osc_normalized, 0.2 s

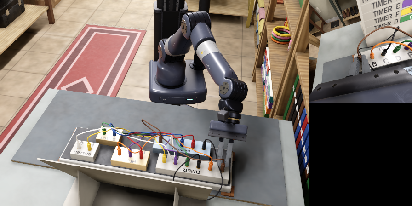R 789 115 219, 69 -16 -70, -22 -98 1, 11. Base. Camera 1468 -109 1022, -77 2 -64, 2 100 1

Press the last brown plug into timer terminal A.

[-0.003, 0.000, -0.043, 0.000, 0.000, 0.000, 0.99, 0.000, 0.000, 0.000]
